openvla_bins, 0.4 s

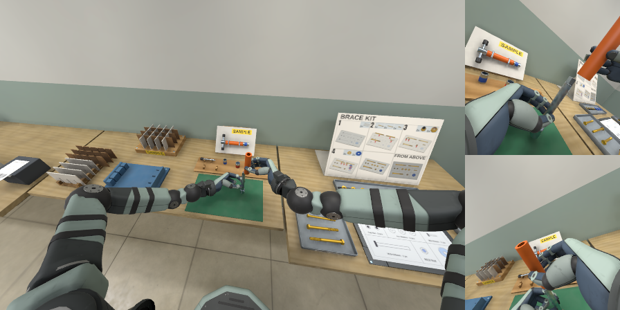R 59 36 549, -90 -8 44, 38 -64 66, 16, tips 13 24 104, 17 52 105, 3 53 105, -11 51 102. L 38 120 646, 96 28 -4, -23 67 -70, 8, tips 12 -29 104, 20 -49 105, 5 -49 105, -9 -37 47. Base. Camera 610, 0 -72 -69

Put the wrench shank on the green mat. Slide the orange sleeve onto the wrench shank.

128 128 128 128 128 128 4 128 128 128 128 128 128 128 128 128 128 128 128 137 135 126 129 128 127 0 128 128 128 128 128 128 128 128 128 128 128 128 128 128 128
